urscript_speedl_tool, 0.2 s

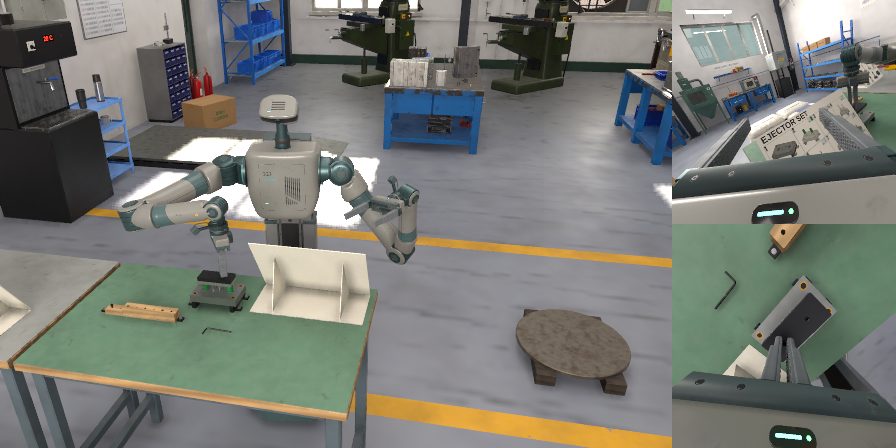R -420 1021 1695, 0 100 0, -38 0 93, 9. L 85 818 1717, -72 7 -69, -68 13 73, 128. Base. Camera 2002, 0 44 90, 100 1 0

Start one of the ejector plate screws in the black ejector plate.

speedl(in_tool([0.000, 0.000, 0.000, 0.00, 0.00, 0.38]), a=5) # right
rq_move(255) # right
speedl(in_tool([0.000, 0.000, 0.000, 0.00, 0.00, 0.00]), a=5) # left
rq_move(0) # left
set_base([0.000, 0.000, 0.00])
